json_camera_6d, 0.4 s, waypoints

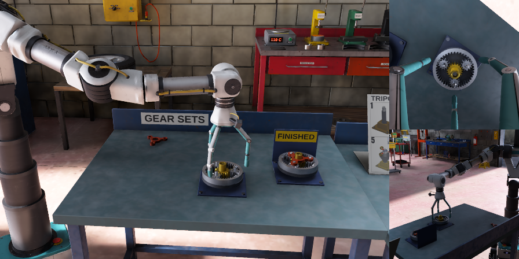R 94 112 1228, 1 92 39, -100 -1 6, 141, tips 0 -75 199, 67 40 200, -66 39 200. Base. Camera 660, -1 -92 -39
{"arm": {"position": [0.094, 0.112, 1.228], "rotation": [-0.057, 0.391, -0.919, -0.998, -0.013, 0.056], "gripper": 0.141, "thumb": [0.000, -0.075, 0.199], "index": [0.067, 0.040, 0.200], "middle": [-0.066, 0.039, 0.200]}, "base": [0.000, 0.000, 0.000]}

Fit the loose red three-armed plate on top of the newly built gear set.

{"arm": {"position": [0.094, 0.085, 1.216], "rotation": [-0.056, 0.392, -0.918, -0.998, -0.015, 0.055], "gripper": 0.142, "thumb": [0.000, -0.078, 0.199], "index": [0.067, 0.039, 0.200], "middle": [-0.067, 0.039, 0.200]}, "base": [0.000, 0.001, 0.000]}
